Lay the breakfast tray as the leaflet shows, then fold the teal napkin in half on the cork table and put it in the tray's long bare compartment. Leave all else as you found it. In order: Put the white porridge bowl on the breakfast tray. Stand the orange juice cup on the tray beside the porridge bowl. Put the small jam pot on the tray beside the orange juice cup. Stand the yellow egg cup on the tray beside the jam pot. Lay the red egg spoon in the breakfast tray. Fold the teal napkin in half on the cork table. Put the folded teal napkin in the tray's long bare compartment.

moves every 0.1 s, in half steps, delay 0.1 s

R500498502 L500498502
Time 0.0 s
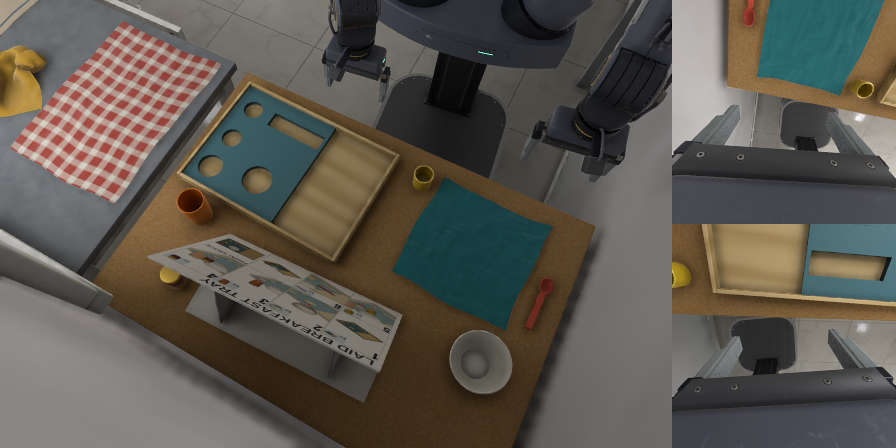C569 R501716414500600500407500537110e495601469 L590691352500600500407500537110e628602414

B504498500
B513491499
B526482498
B538474497
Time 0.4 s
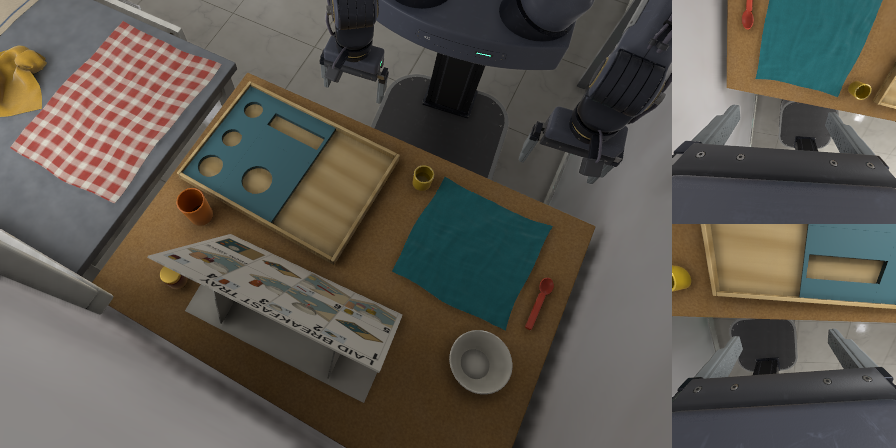C569 R499715413500600500407500537110e493601467 L588690351500600500407500537110e626602413

B546470497
B550466497
B549467497
B546469497
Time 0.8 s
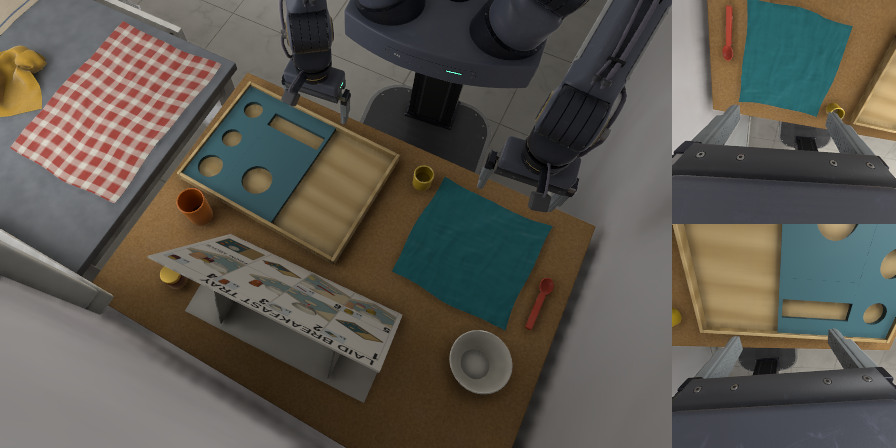C569 R478716400500600500408500538110e475601456 L566691337500600500408500538110e608602401

B538475497
B527482498
B514490499
hold
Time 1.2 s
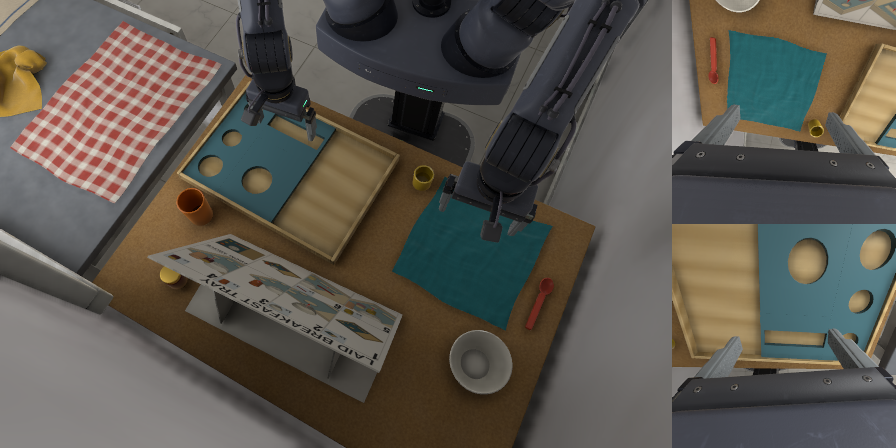C569 R463716391500600500408500539110e459600446 L551691328500600500408500539110e591602390

hold
hold
hold
hold
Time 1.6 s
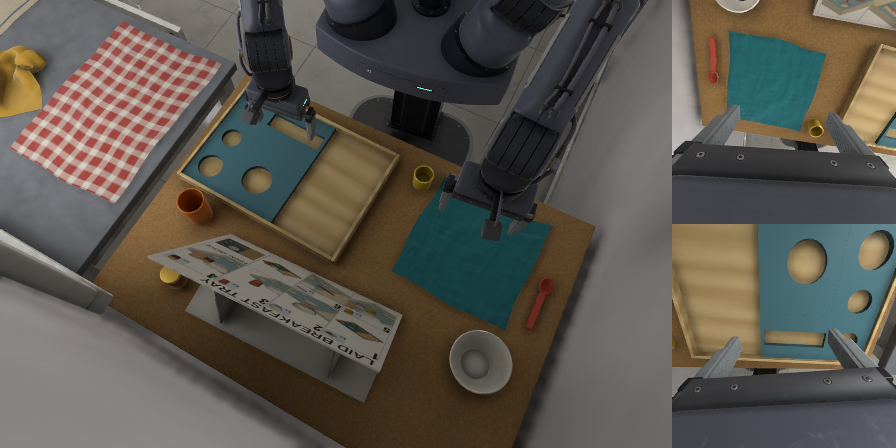C569 R464715391500600500408500539110e458600446 L551690328500600500408500539110e590602389

R500500502
hold
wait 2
R491500496500502500477 L503506495500494502460
R479500488500506500500 L507514484499484504460
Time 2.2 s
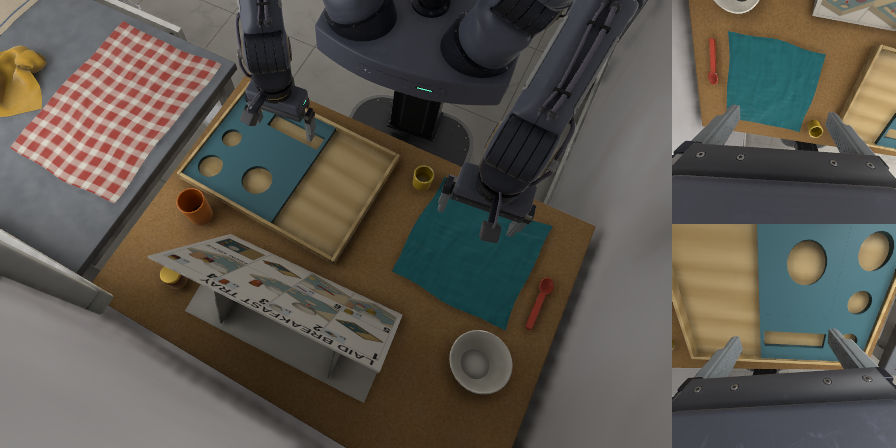C569 R463716391500600500408500539110e458601446 L551691328500600500408500539110e590602389

R458502473500512500500 L517528468497468507460
R440502460500516500500 L522540455496456511500
R422504451500520500500 L526552442496446513500
R415506447500520500500 L529556436497440515465
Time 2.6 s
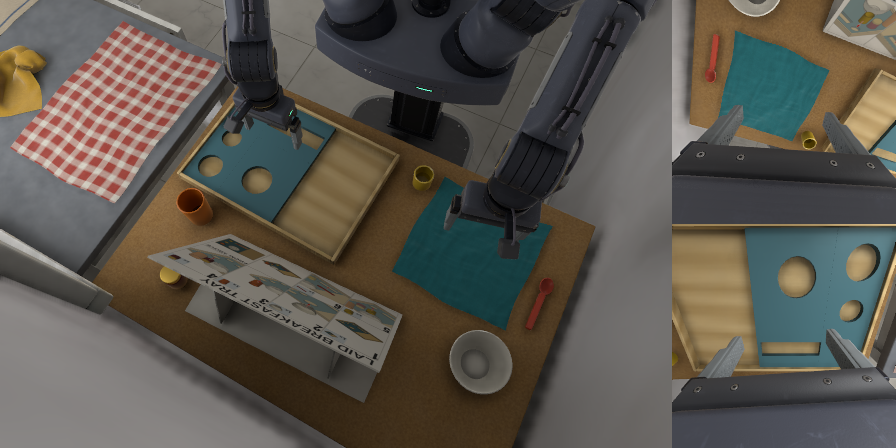C569 R456716386500600500411500545098e456603442 L554696322496600499402496520095e590604386

R414506445498522500500 L530558433495438515500
R414504445498522502500 L530556433495438515500
R414504445498522502500 L530556433495438515500
R412504445500522500500 L532556433495436515500
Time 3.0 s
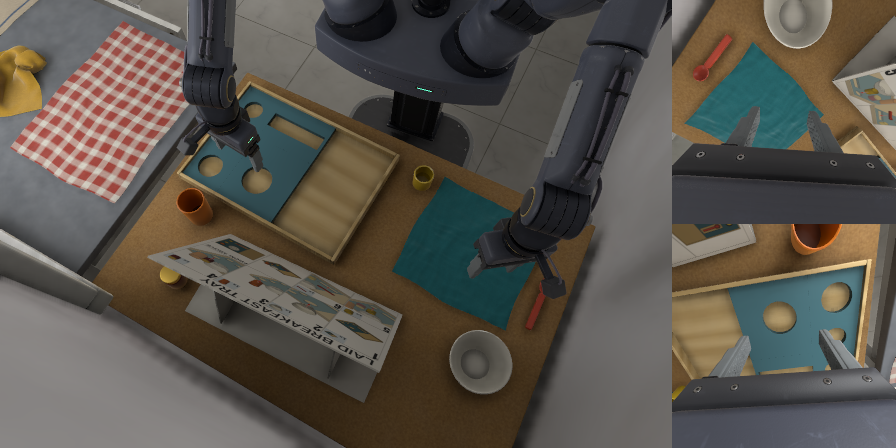C569 R438717374500600500419500558087e450610435 L560708308487599492404486477060e590611377

R414504443500522500500 L532558433495436515500
R414506445498522500500 L530558433495438515500
R426514451498520500500 L527558440496446513500
R440520462498514502500 L519552452496458511500
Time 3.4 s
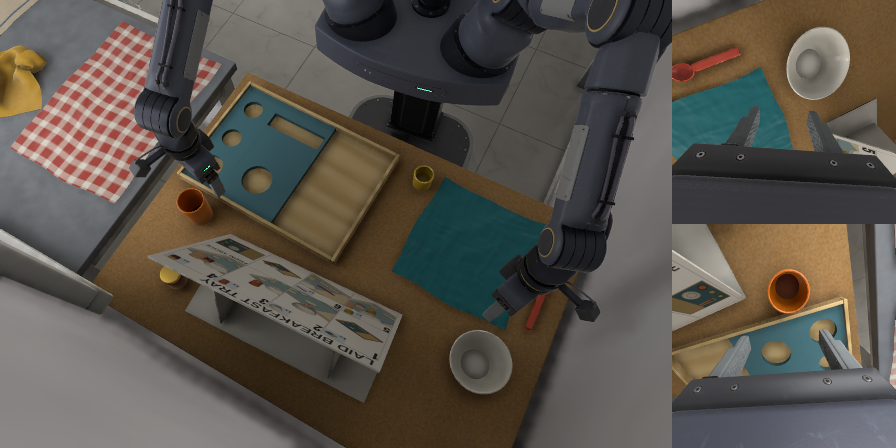C569 R420719362500600500429500570087e445621426 L566720294482597482425475438060e590620369

R465524478500508502500 L509542470497476507500
R484522493 L501530486
R496514501 L497516496
R500504502498500500500
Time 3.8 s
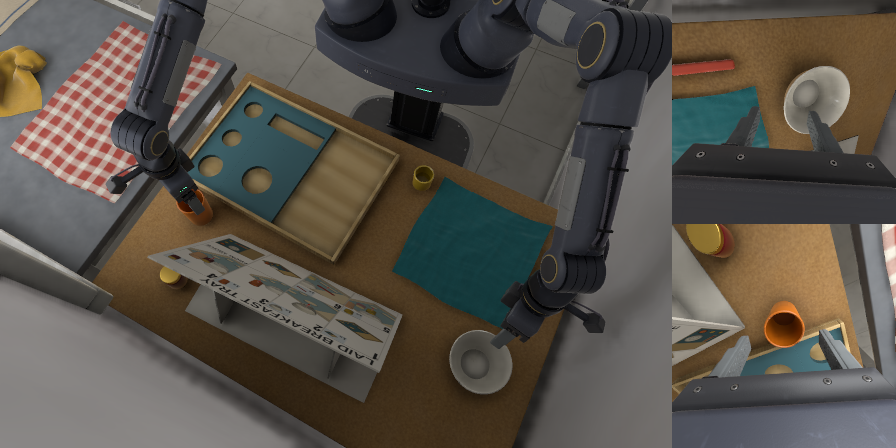C569 R412723357500600501434500575087e442630420 L568730286482596478441471425060e589628363

hold
hold
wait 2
R501498504 L501496504
hold
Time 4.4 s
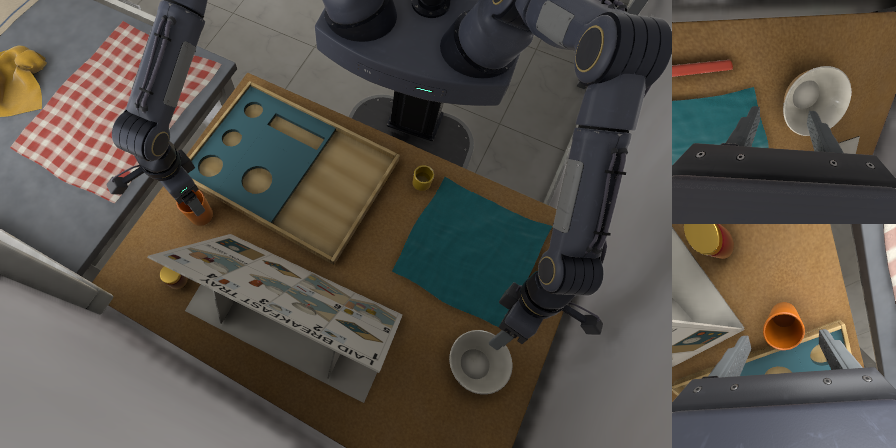C569 R412724357500600500434500575087e442630420 L568730286482596477440471425060e589629363

hold
L500498502
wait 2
L498510498500500500490
L495524495
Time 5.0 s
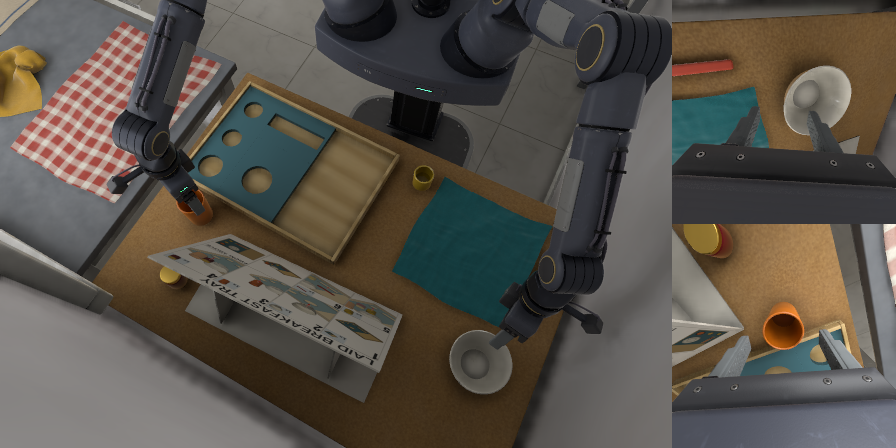C569 R412724357500600500434500575087e442630420 L568730286482596477440471425060e589628363

R500498502 L492540489
L492544487
L494540489
L495528495
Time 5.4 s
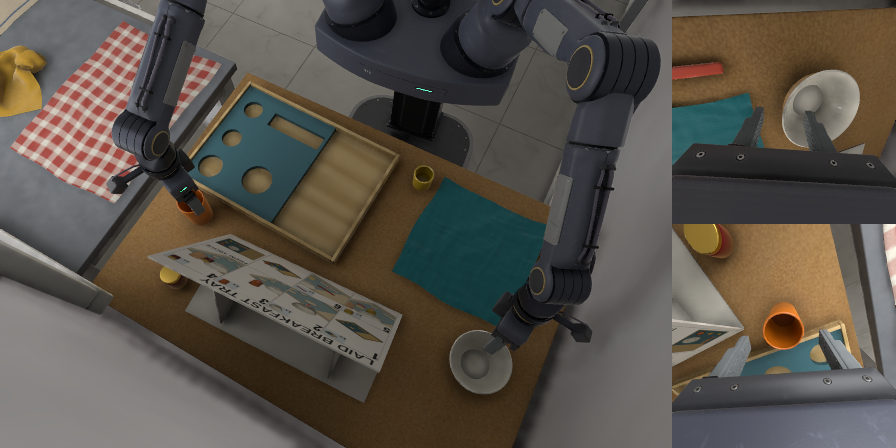C569 R412724357500600500434500575087e442630420 L566739284482596478440471425050e587634360

L498512498
hold
hold
L500498502498500500460
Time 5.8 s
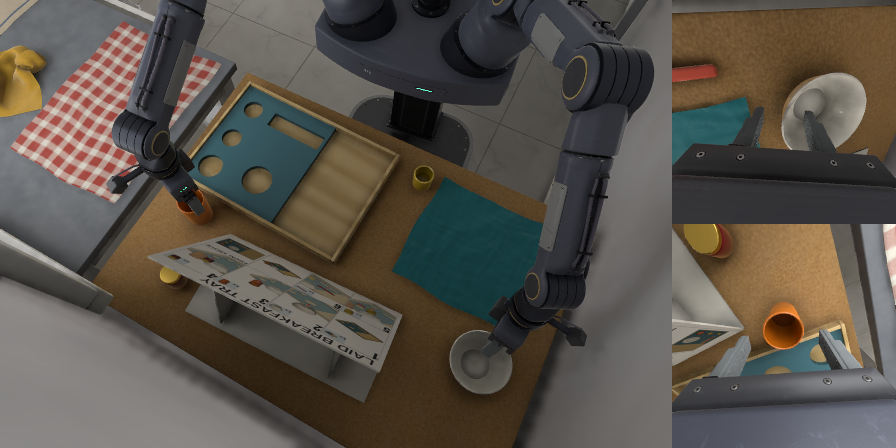C569 R412724357500600500434500575087e442630420 L566741283482596478440471425050e587637358

L500498502498500500460
L500498502500500500460
L500498502500500500460
L500498502500500500471
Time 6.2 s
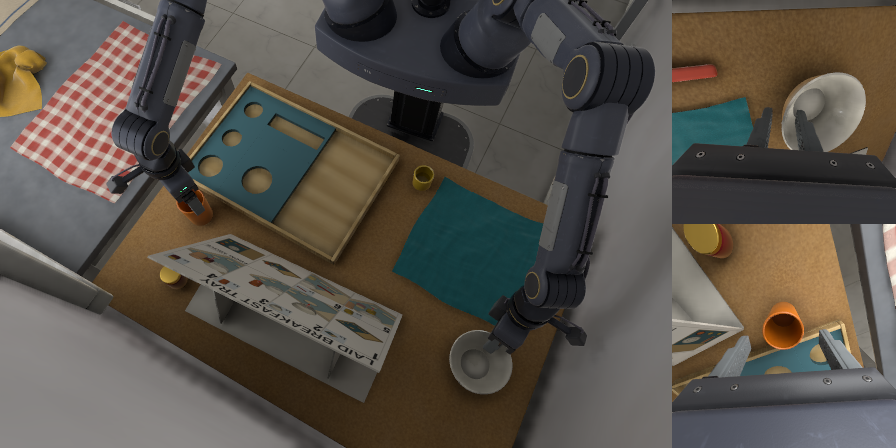C569 R412724357500600500434500575087e442630420 L566741283482596477440471425022e587637358

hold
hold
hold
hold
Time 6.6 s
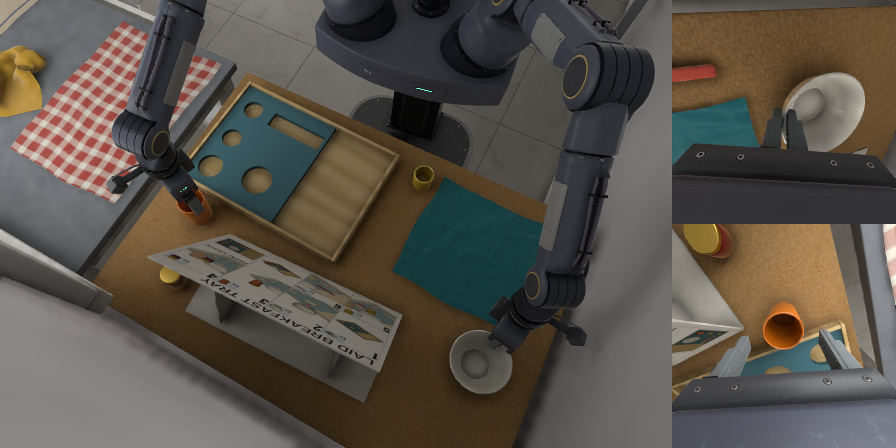C569 R412724357500600500434500575087e442630420 L566741283481595477440470426006e587637358

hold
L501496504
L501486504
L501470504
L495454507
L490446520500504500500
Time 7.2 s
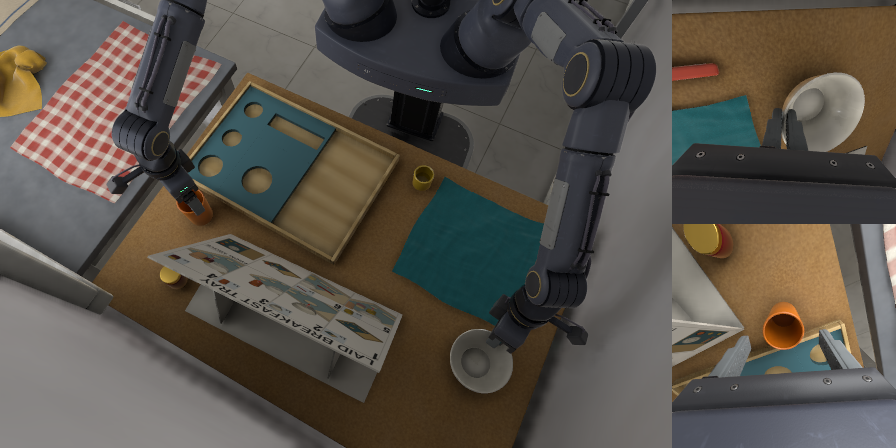C569 R412724357500600500434500575087e442630420 L566739283482596477440471425006e587635359

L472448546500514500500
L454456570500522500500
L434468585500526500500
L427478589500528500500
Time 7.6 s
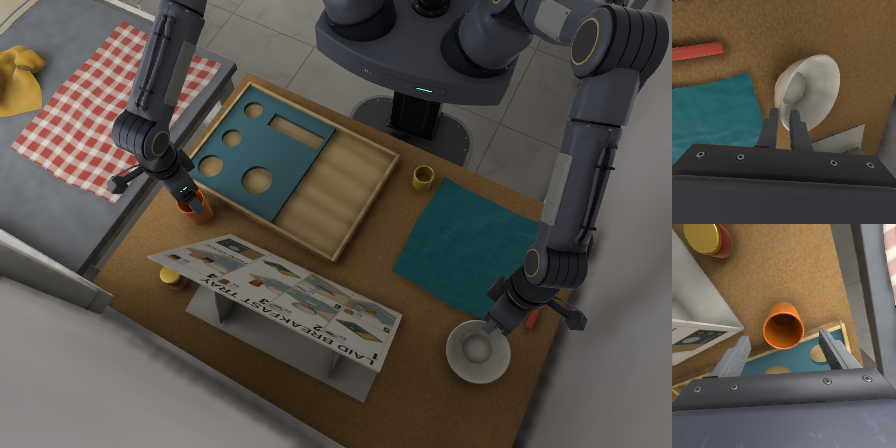C569 R412724357500600500434500575087e442630420 L561729291480596479434471431010e586625365

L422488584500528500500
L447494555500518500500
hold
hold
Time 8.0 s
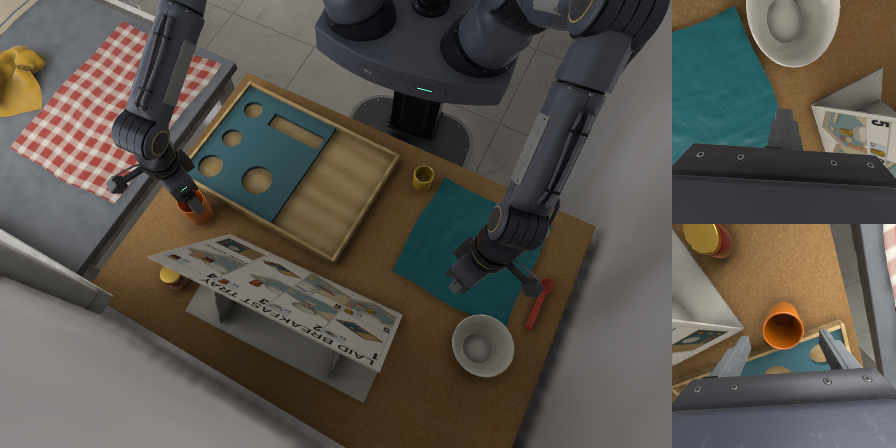C569 R412724357500600500434500575087e442630420 L546726307477596482423471443000e583617371

L511498496500498500540
L523498492500494500540
L545496481500486500540
L564498472500480500540
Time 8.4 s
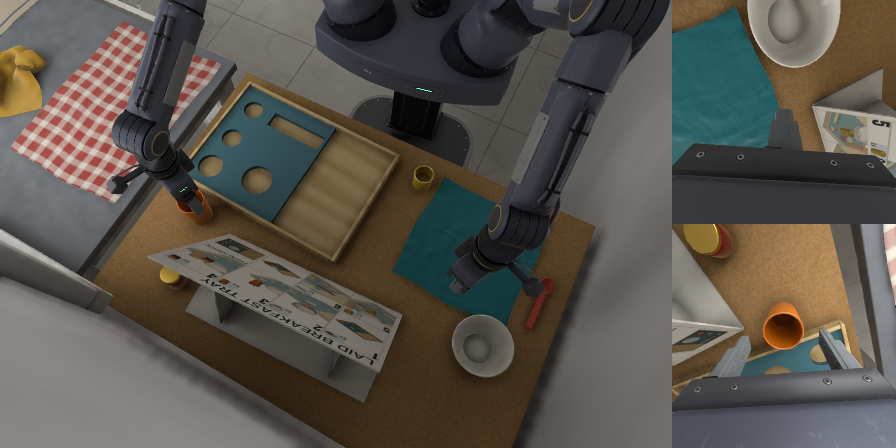C569 R412724357500600500434500575087e442630420 L548726306477596482424471442000e584617371

L579496463500474500540
L582498460500474502537
L576506461500476502500
L559514469500482500500
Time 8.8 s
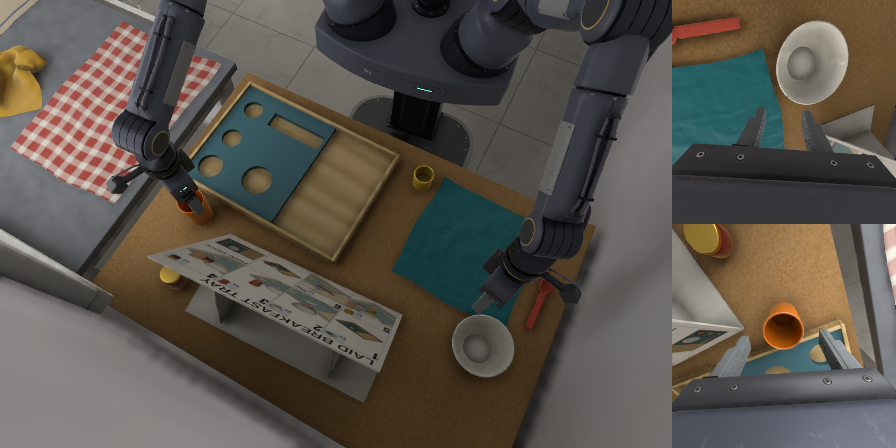C569 R412724357500600500434500575087e442630420 L563726299480596479434471430052e588619370

L529520480
L508520488
L499514496
hold
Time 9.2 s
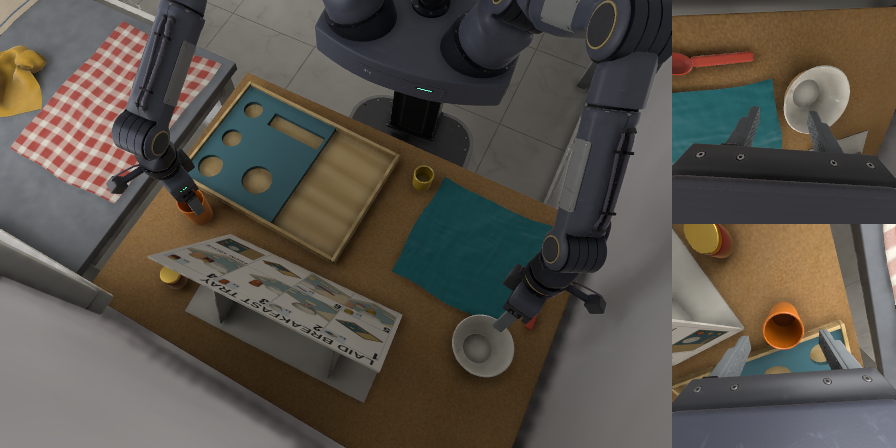C569 R412724357500600500434500575087e442630420 L570730294482596477440471425060e590623367

hold
hold
L496510499500500500490
L493524495
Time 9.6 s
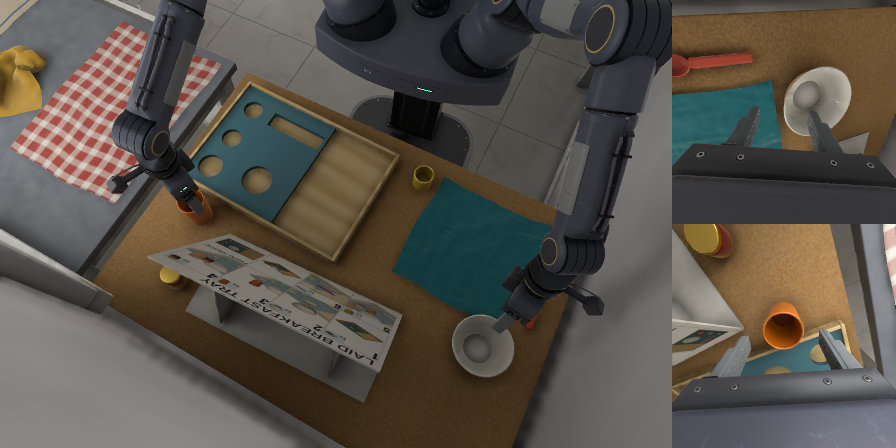C569 R412724357500600500434500575087e442630420 L570730294482596477440471426060e590623367

L490538492500498500500
L492542489
L492538491
L495528493
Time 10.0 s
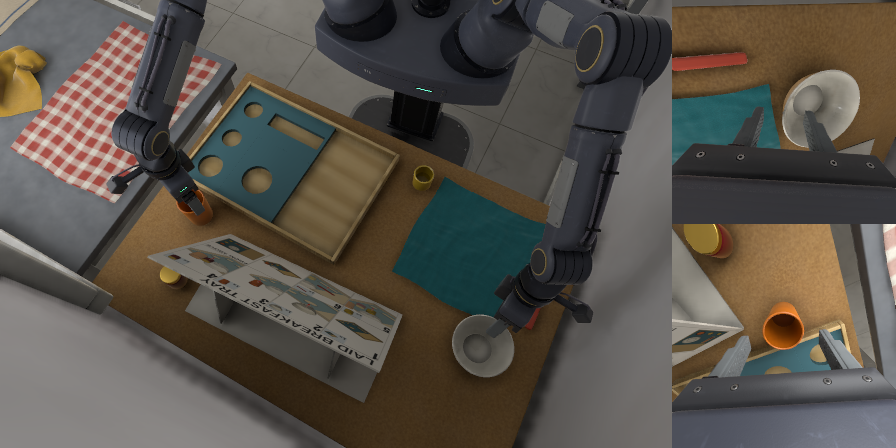C569 R412724357500600500434500575087e442630420 L568738291482596477441471425050e589628363

hold
L498504500
hold
L500498502500500500460
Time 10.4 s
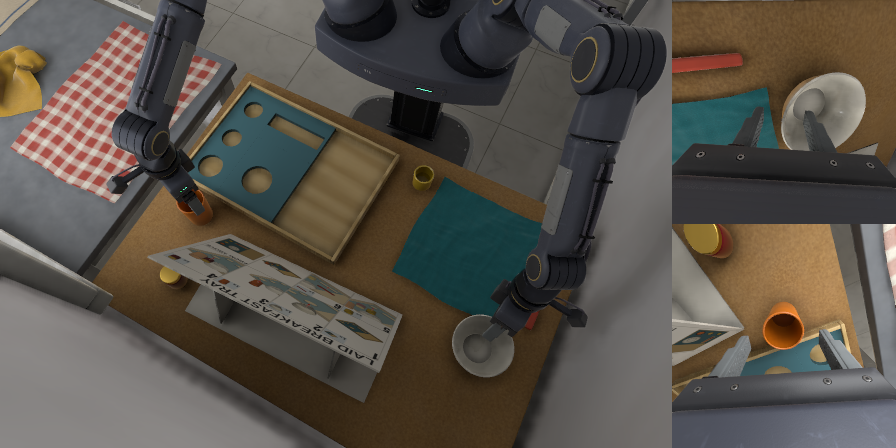C569 R412724357500600500434500575087e442630420 L568741291482596477441471425050e588632361

L500498502500500500460
L500498502498500500460
hold
hold
L502498502500500500464
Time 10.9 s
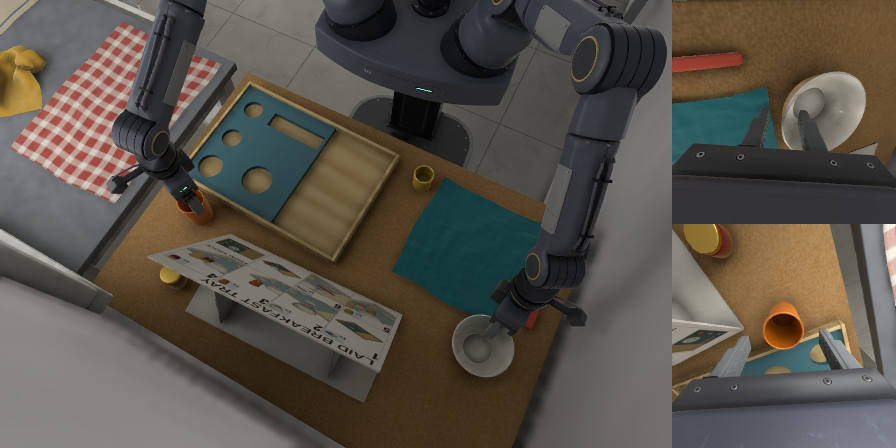C569 R412724357500600500434500575087e442630420 L568741291482595477441470425029e588631361

hold
hold
hold
hold
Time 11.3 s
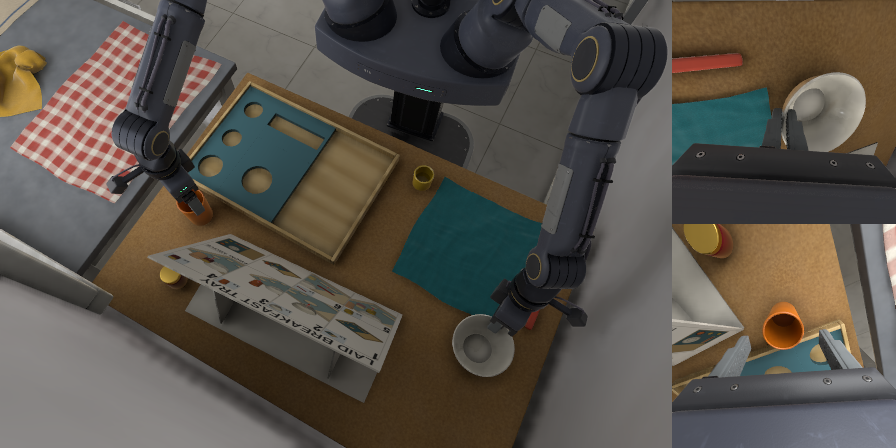C569 R412724357500600500434500575087e442630420 L568741291482595477441470425006e588631361

hold
hold
L500492502
L500478502
L496462503
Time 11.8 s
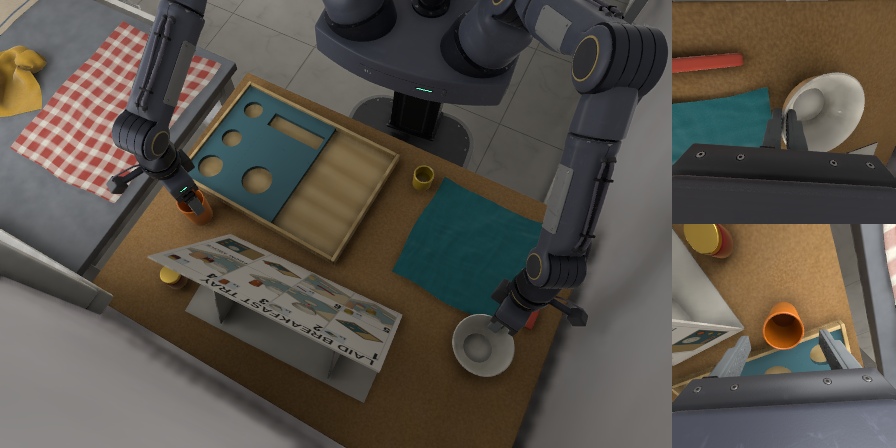C569 R412724357500600500434500575087e442630420 L568741291482596477441471425006e588631361

L489450508500502500500
L473448521500508502500
L450450538500516502500
L429460554498524500500
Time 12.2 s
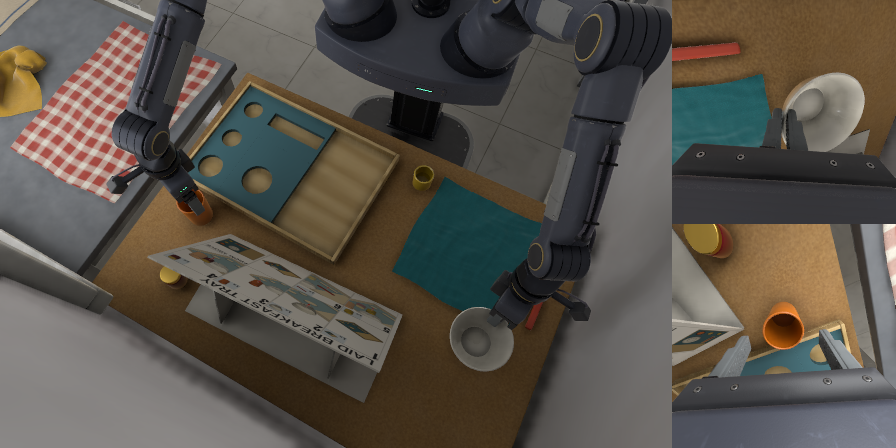C569 R412724357500600500434500575087e442630420 L564731293481596478438471427006e587626365

L414470563498528500500
L405480569500530500500
L403488571500530500500
L407494570500530500500
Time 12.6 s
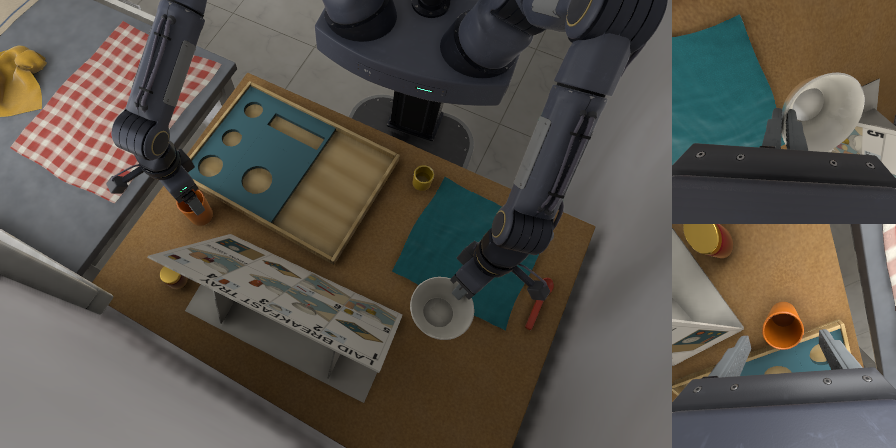C569 R412724357500600500434500575087e442630420 L546726306477596482425471441006e583618371

L407496570500530502500
L405496570500530502500
L405498570500528500500
L407496570500528500500
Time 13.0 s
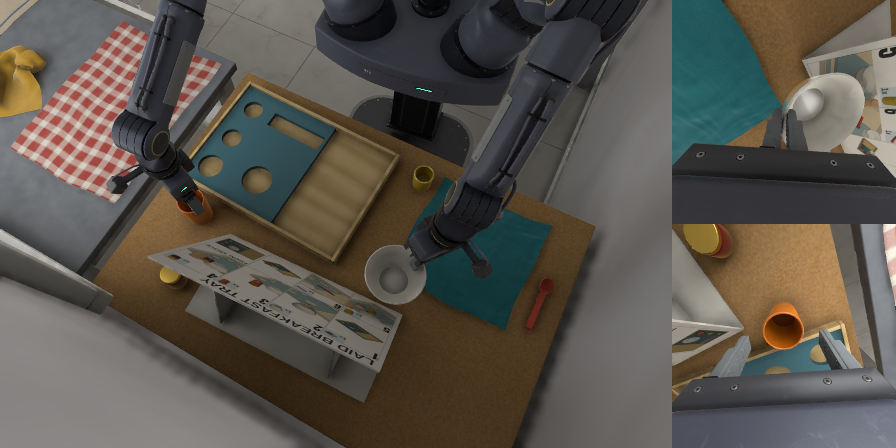C569 R412724357500600500434500575087e442630420 L527726320474596487414471458006e575615374

L407496570500530502500
L407496570498530502500
L407498570498530502500
L405496570500530502500
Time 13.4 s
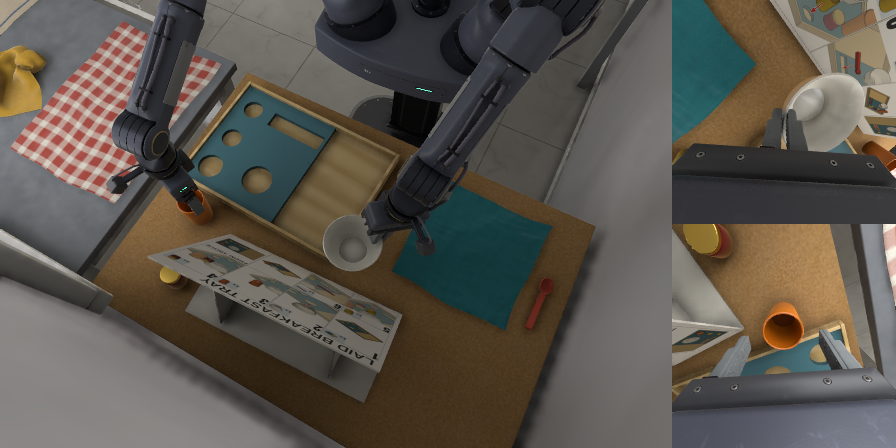C569 R412724357500600500434500575087e442630420 L508726334472596492407471477006e566614377

L407496570500530500500
L405496570500530500500e449514509
L409498570500528502500e451518509
L407498570500528502500e449520509
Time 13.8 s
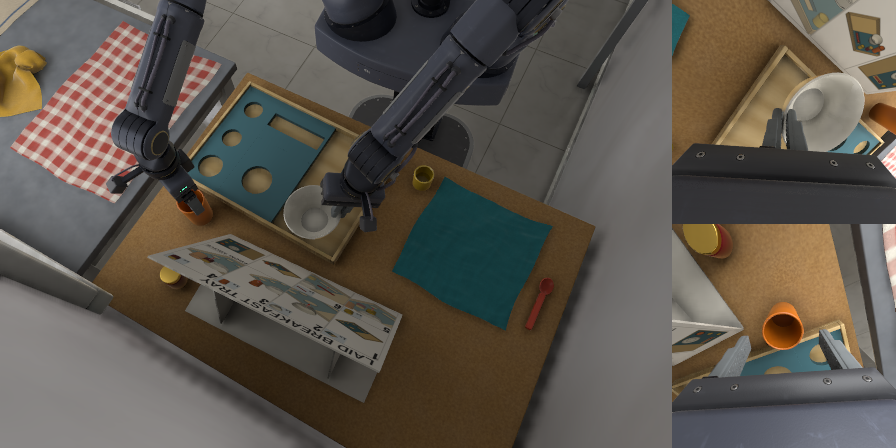C569 R412724357500600500434500575087e442630420 L488726348471596499404471497006e556616380

L408496572500530502500
L409498570498530502500
L409502570500530502500
L418508562500526502500
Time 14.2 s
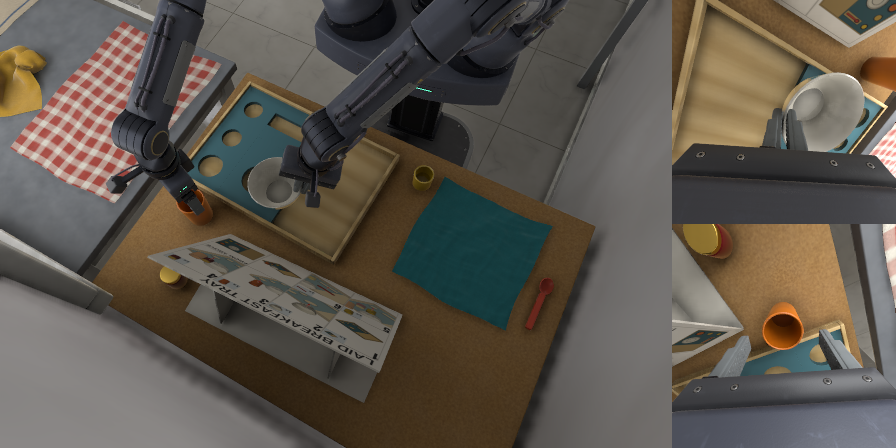C569 R412724357500600500434500575087e442630420 L469726362471596505406471517006e544620382

L431514554500522502500
L452522539500516502500
L475526521
L493522507
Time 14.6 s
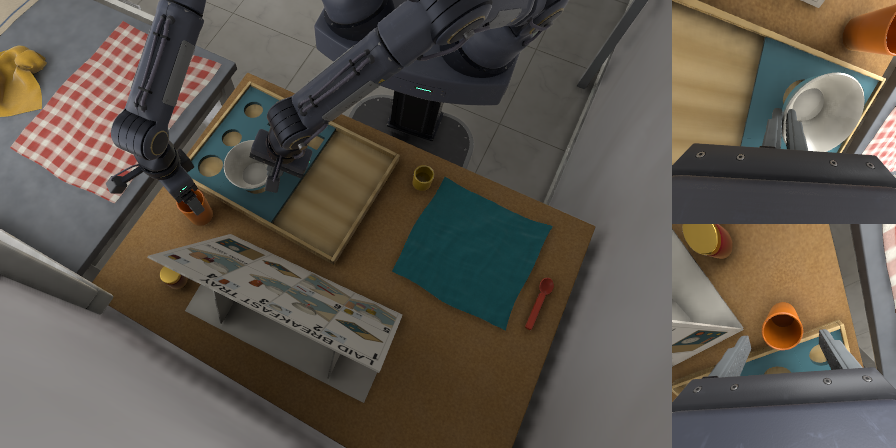C569 R412724357500600500434500575087e442630420 L455730372472596509409471530006e534627385

L502510500
hold
hold
hold
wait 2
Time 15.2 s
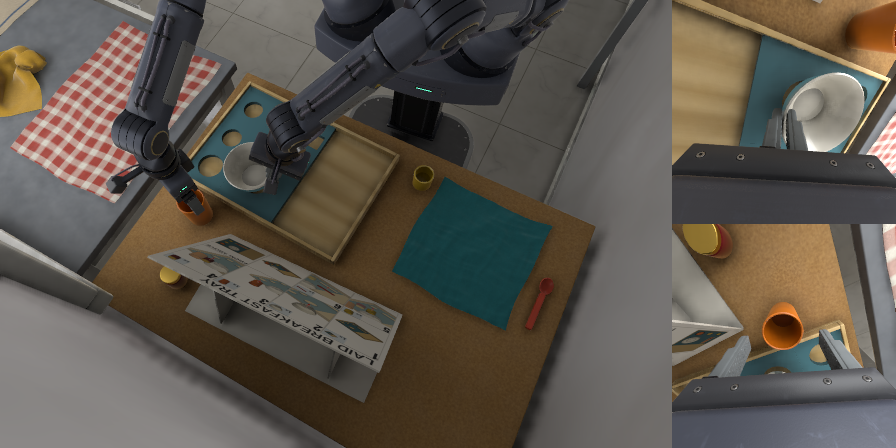C569 R412724357500600500434500575087e442630420 L455732372472596509409470530006e532629385

L504496501
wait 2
L502498502
hold
R502500502 L502500502
R502506502 L503506504500500502500
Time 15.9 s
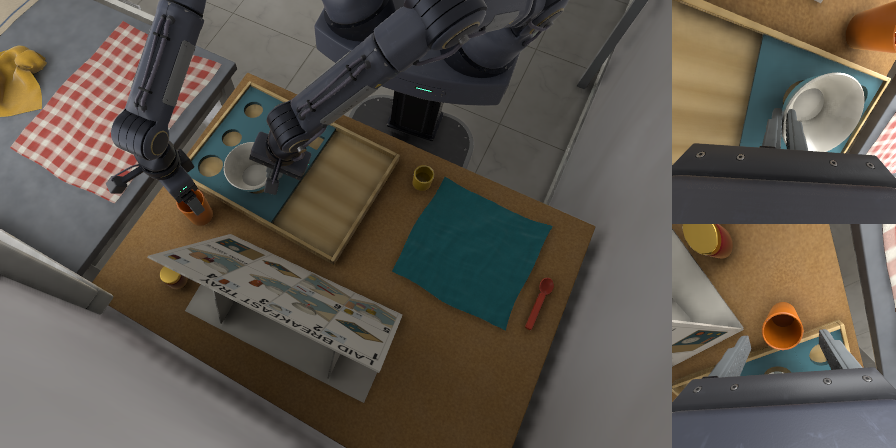C569 R412724357500600500434500575087e442630420 L455732372472595509409470530006e532629385

R504518501 L505514503501500504500
R504534501 L505518503
R504546499 L502518502501500504500
R504546499 L502518502
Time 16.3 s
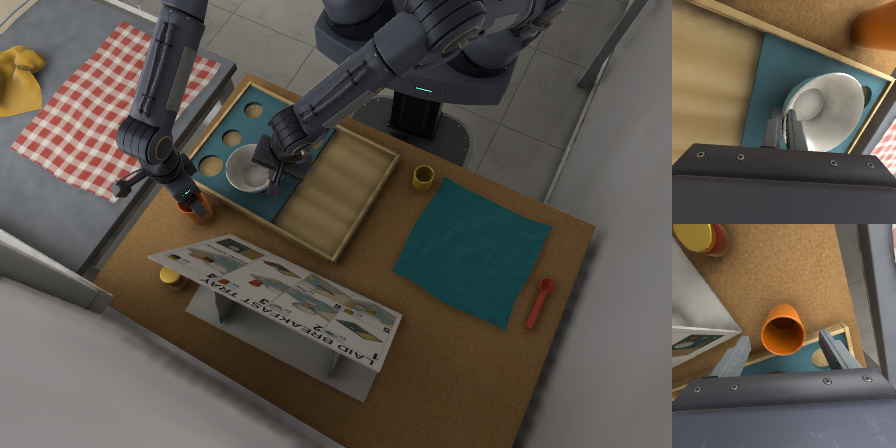C569 R412729357500600500434500575087e442631419 L456736372471595510410469530006e532630384

R504538499 L502516500
R504526501 L504508499
R502518502
R502508502
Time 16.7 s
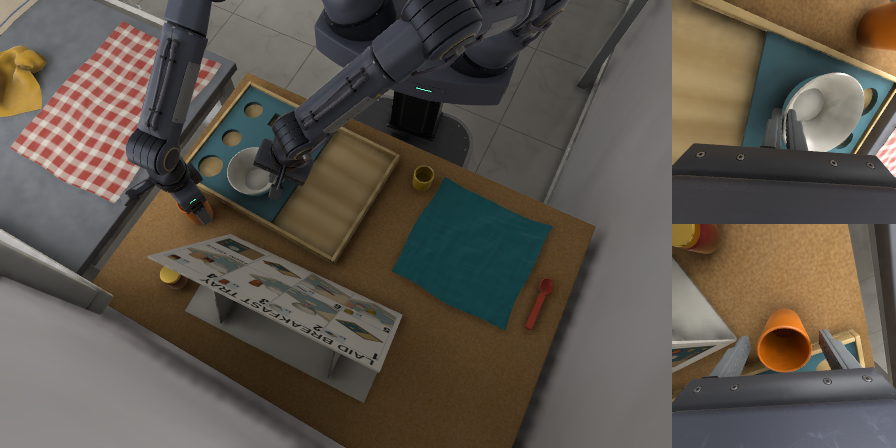C569 R412737357500600500434500575087e441636417 L456739372470595510410468530006e531632383

hold
R502498502
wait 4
R504496501
hold
hold
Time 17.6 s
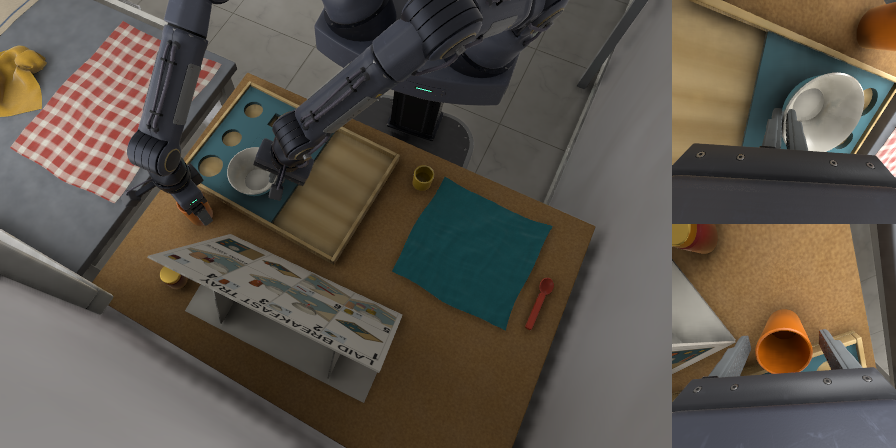C569 R412738357500600500434500575087e441637417 L456739372470595510410468530006e531632383

R502498500
hold
R502498502500500500466 L502498502500500500520
hold
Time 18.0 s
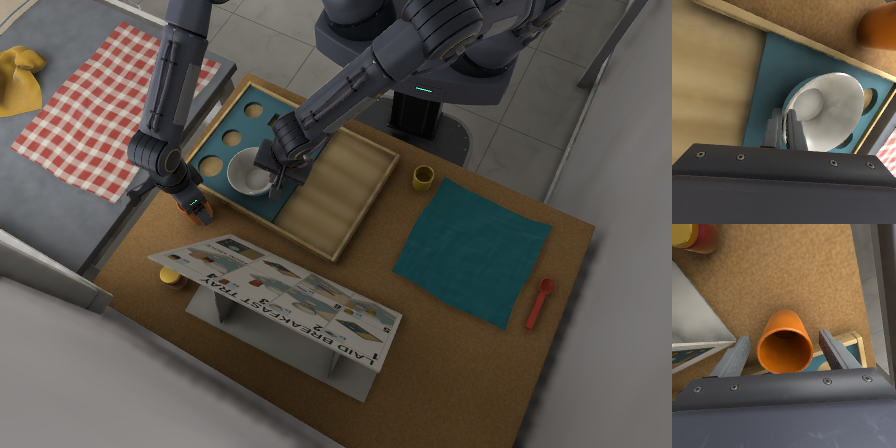C569 R412738356500600500434500575087e441637417 L456739372470595510410468530006e531632383

R502498502
hold
hold
hold
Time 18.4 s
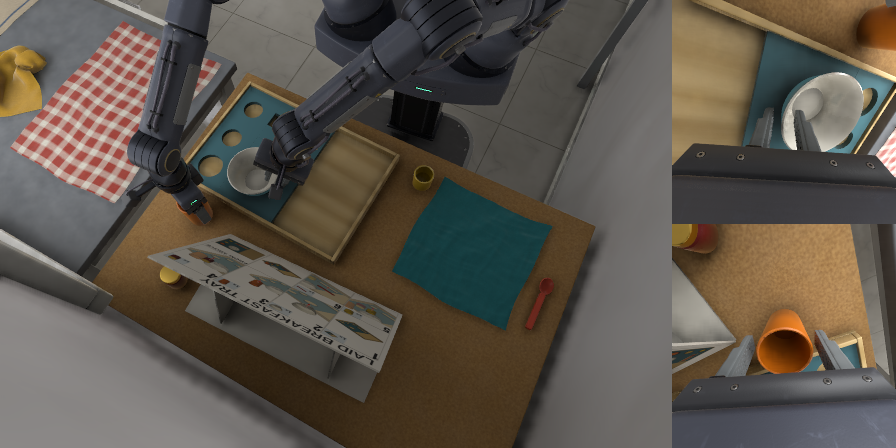C569 R412738357500600500434500575069e441637417 L456739372470595510410469530026e531632383

hold
hold
R502492502 L504492501
R502480502500500502492 L508482501
R501466504 L514468497
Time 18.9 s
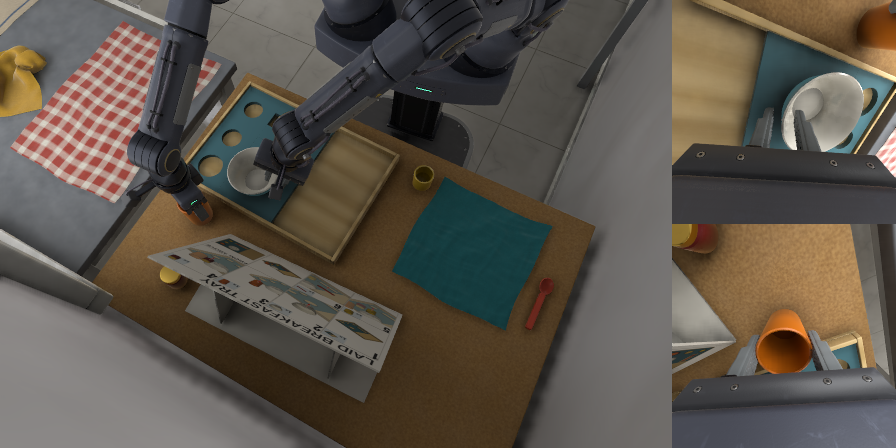C569 R412738357500600500434500575059e441637417 L456738372470595510410468530026e532632383

R502456512 L521456494
R506454531500508500500 L536452483500502498504
R511462559500520500500 L552462474501502494500
R514472585500532500500 L572478462502504489500
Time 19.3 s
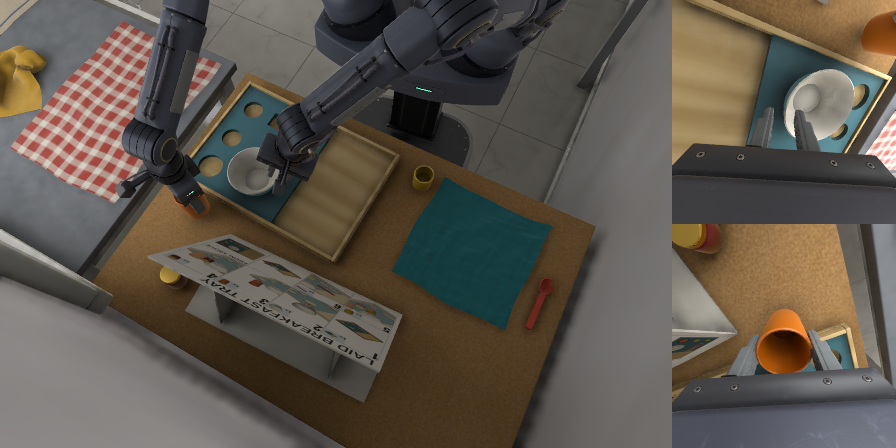C569 R412730359500600500435500576059e442630420 L460731371470595510410469530026e536626383

R514478599500536500500 L587490453504504487500
R514484599500536500500 L596496446505506485500
R512494585500530500500 L596498446505506485500
R509508561502520500500 L598500445505506485500
